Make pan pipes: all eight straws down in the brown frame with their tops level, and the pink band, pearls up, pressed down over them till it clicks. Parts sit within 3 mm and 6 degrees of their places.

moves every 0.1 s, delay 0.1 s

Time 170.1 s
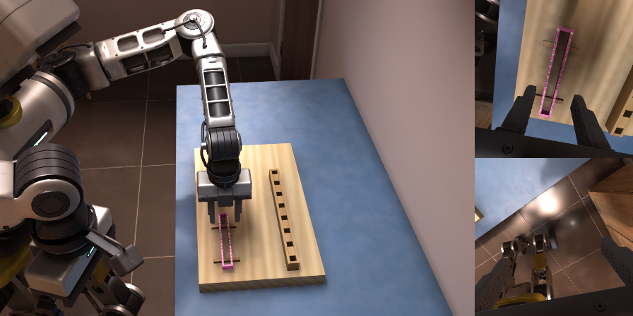C541 R457644339500600500473500404110e388596320 L498711433500600500600500508044e483632500

L500533500
L500533500e504514493
L500528500e503510493
L500520500e502509496
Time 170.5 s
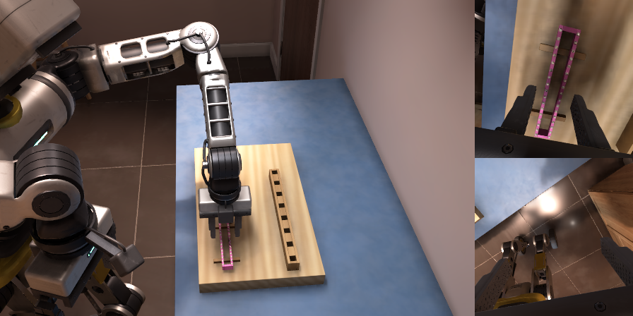C541 R457644339500600500473500404110e388596320 L498724433500600500600500508044e485638497

L500513500500499500500e501506498
L501506500e501504497
hold
hold
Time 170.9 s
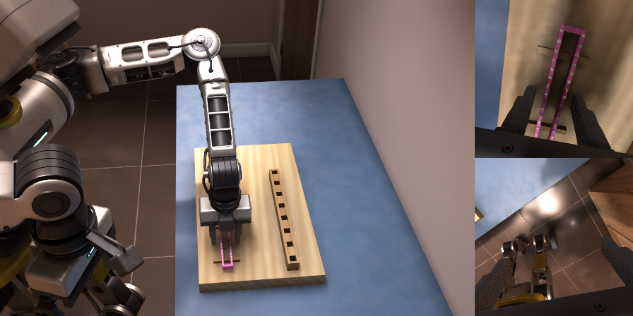C541 R457644339500600500473500404110e388596320 L498729433500600500600500509044e485641496

hold
L499500500500500500460
L499500500500500500460
L500500500500500500461
hold
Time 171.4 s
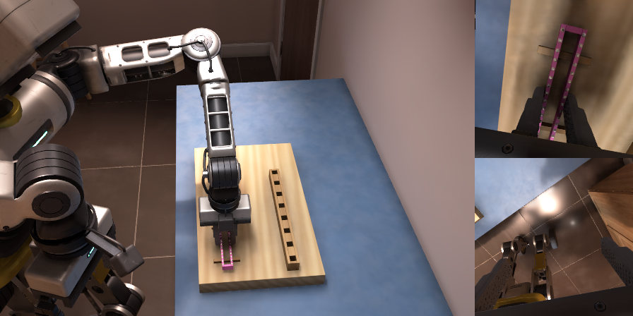C541 R457644339500600500473500404110e388596320 L498729433500600500600500509023e485641496

L500498500
L500489500
L500477500
L500462500
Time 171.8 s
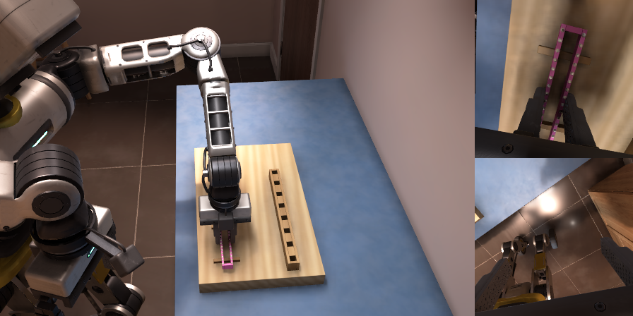C541 R457644339500600500473500404110e388596320 L498727433500600500600500509023e485640496

L500451500
L500445502
L499445504e490473511
L499448514e487475518
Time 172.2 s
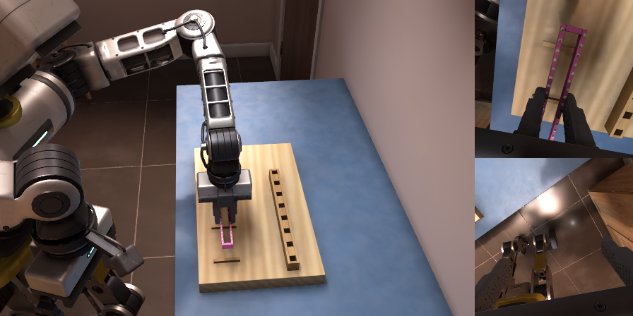C541 R457644339500600500473500404110e388596320 L498705434500600500600500509023e482627502

L498453526e483480528
L497461538
L495471546
L495480551
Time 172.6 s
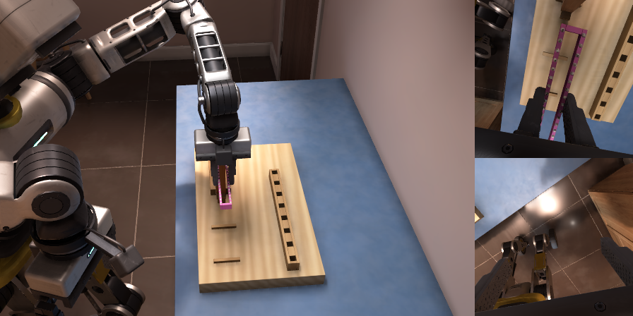C541 R457644339500600500473500404110e388596320 L497687444500600500600500509023e476622512

L495487554
L495494556
L495500556501501500500
L496506554
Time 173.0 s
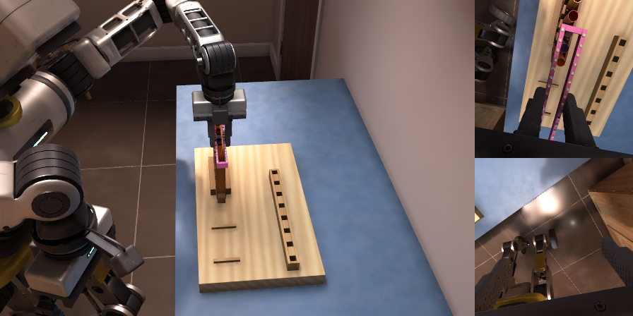C541 R457644339500600500473500404110e388596320 L495681467500600499600500509023e463626532

L496510548
L497512536
L498511523
L499506510
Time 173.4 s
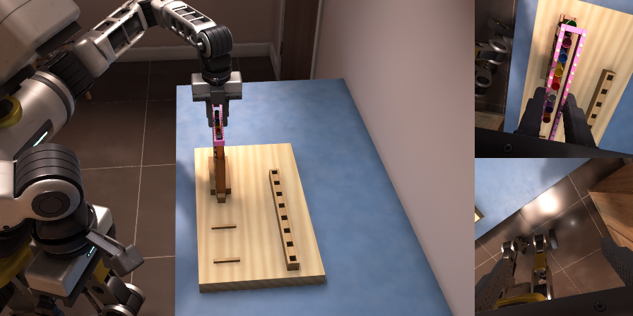C541 R457644339500600500473500404110e388596320 L493684487500600500600500508023e450636544

L500502503
hold
hold
hold
L500502499
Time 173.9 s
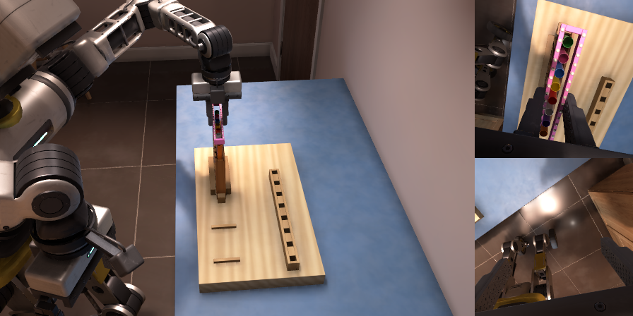C541 R457644339500600500473500404110e388596320 L493686490500600500600500508023e449638546

L500505499500499500500
L500506500
L500506500
L500506500
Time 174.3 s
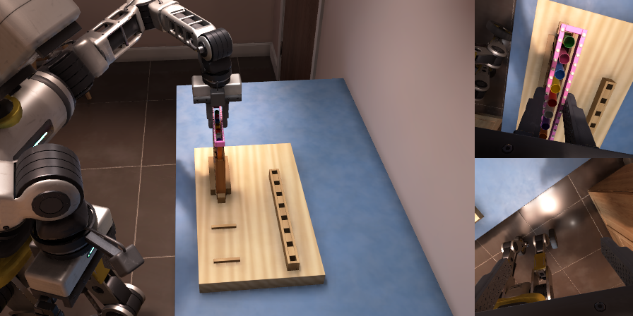C541 R457644339500600500473500404110e388596320 L493688489500600500600500509023e449638546

L500505500e499497500
L501503500
hold
L500500500
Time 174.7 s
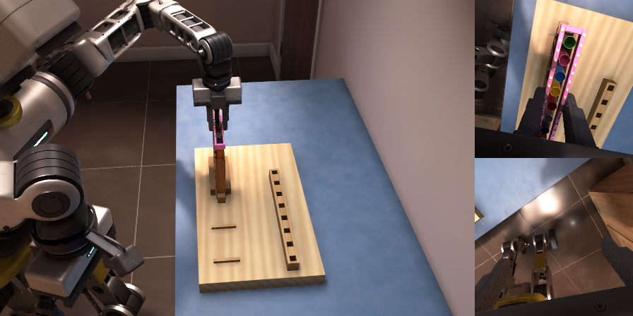C541 R457644339500600500473500404110e388596320 L494690489500600500600500509023e448638546

hold
L499501500
L500506500
L500513500
L500515500
L500515500
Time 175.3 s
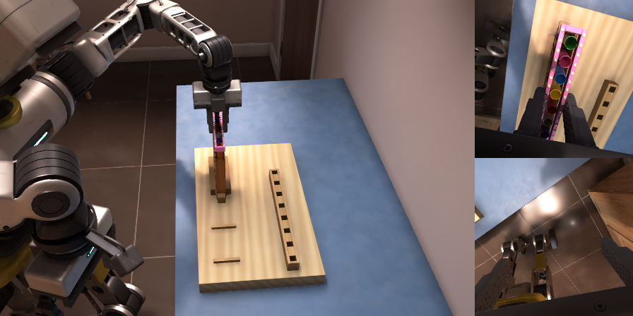C541 R457644339500600500473500404110e388596320 L493692489500600501600500509023e449638546

L500512500
L500510500
L500508500
L500508500
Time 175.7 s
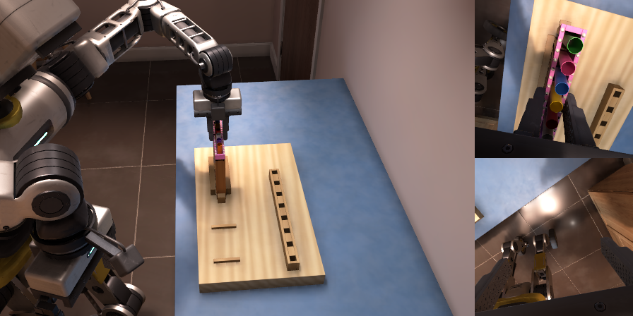C541 R457644339500600500473500404110e388596320 L493698489500600500600500509023e449639546

L500511500500500500500
L500515500
hold
hold
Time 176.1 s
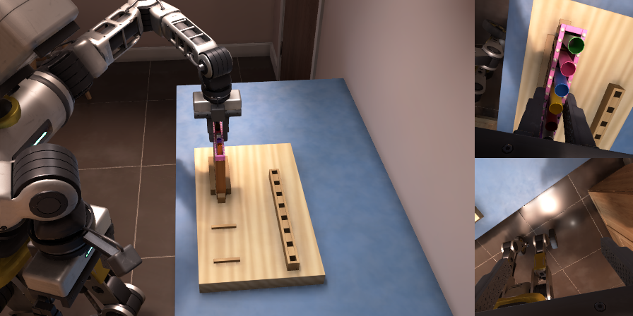C541 R457644339500600500473500404110e388596320 L493698489501600500600499508023e449639546

L500509501
L500502501
L500498500
L499495500
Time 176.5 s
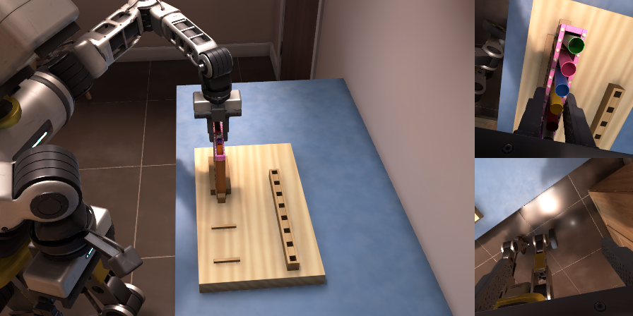C541 R457644338500600500473500404110e388596320 L494698489500600500600499508023e449640546

L499494500
hold
hold
hold
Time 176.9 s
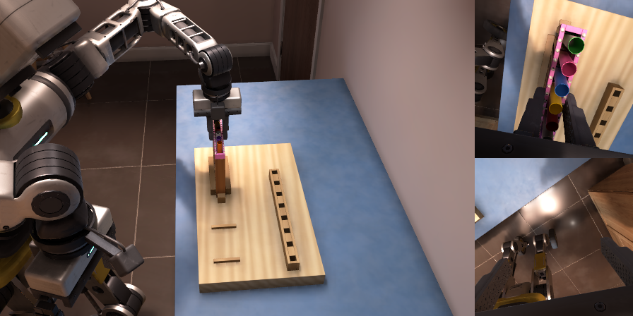C541 R457644339500600500473500404110e388596320 L493697489500600500600500508023e448640546

hold
hold
hold
L500502500
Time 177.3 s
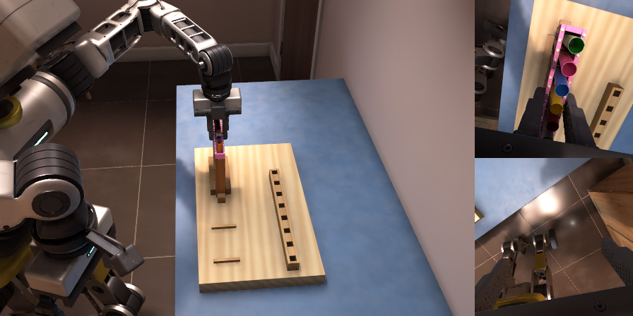C541 R457644339500600500473500404110e388596320 L493697489500600500600500508023e448640546

L500505500
hold
hold
hold
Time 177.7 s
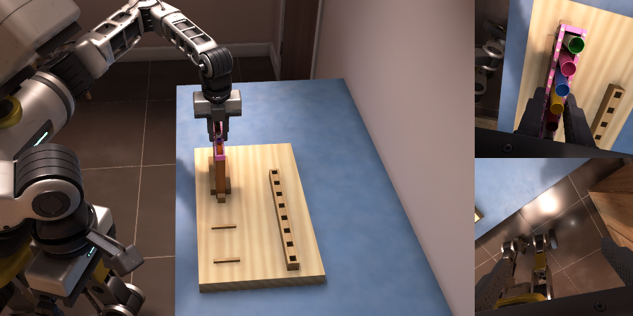C541 R457644339500600500473500404110e388596320 L493698489500600500600500508023e449640546

L500500500500500500521
hold
hold
hold
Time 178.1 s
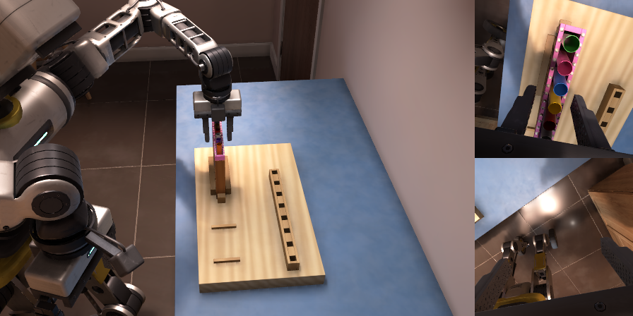C541 R457644339500600500473500404110e388596320 L493698489500600500600500508044e449640546

L500497500
L500489500
L500477500
L500464499
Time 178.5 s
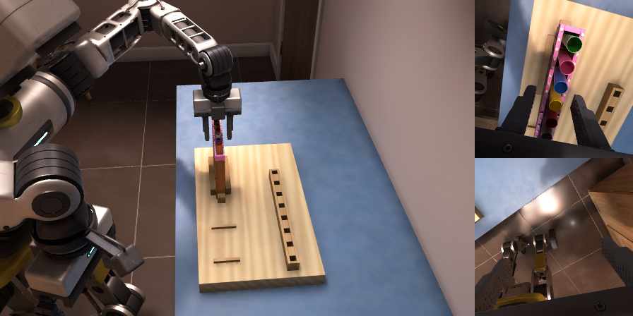C541 R457644339500600500473500404110e388596320 L494696489500600500600500508044e448640546

L501455496
L501452489e509478491
L502455481
L502464473
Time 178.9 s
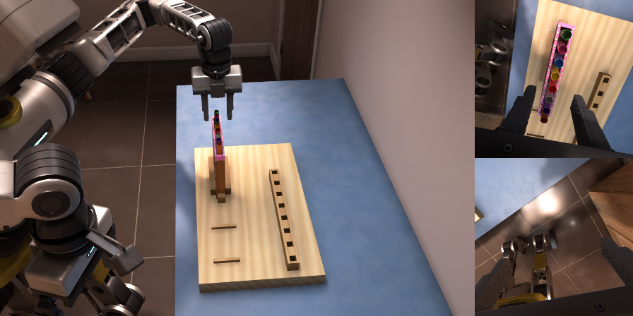C541 R457644339500600500473500404110e388596320 L494678487501600500600500508044e450634544

L502475471
L503485476
L502493485
L501498493
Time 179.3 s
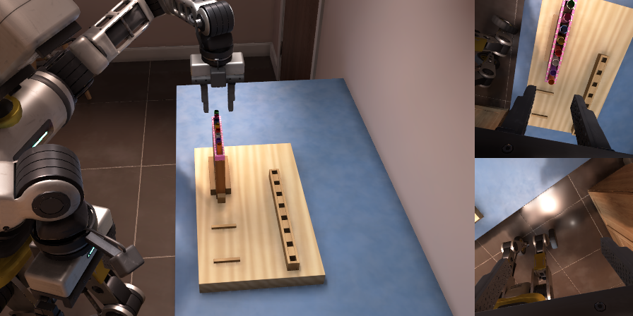C541 R457644339500600500473500404110e388596320 L495666476500600501600500508044e457625536

hold
hold
hold
hold
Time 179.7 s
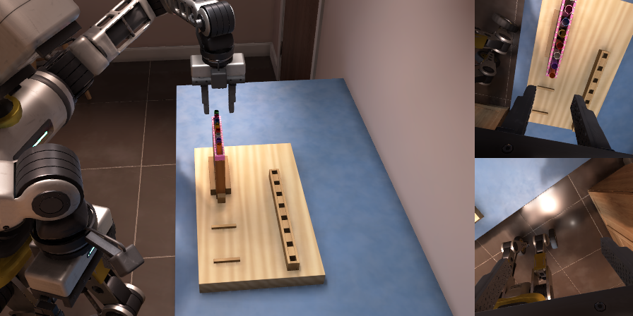C541 R457644339500600500473500404110e388596320 L495666474500600500600500508044e458624535

hold
hold
hold
hold
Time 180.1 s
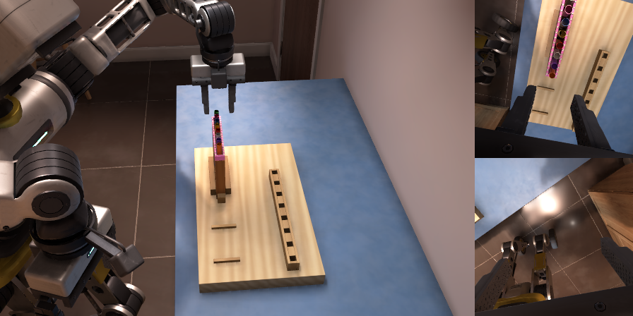C541 R457644339500600500473500404110e388596320 L495666474500600500600500508044e458624535

hold
hold
hold
hold
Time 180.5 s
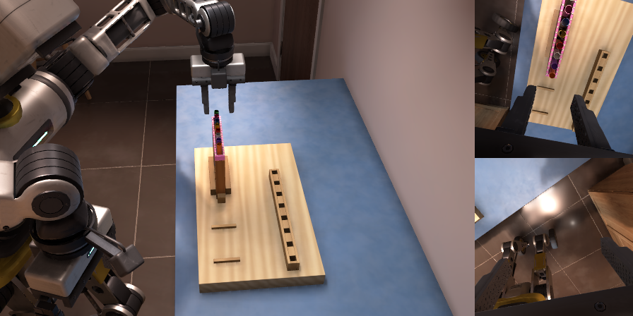C541 R457644339500600500473500404110e388596320 L495666474500600500600500508044e458624535

done
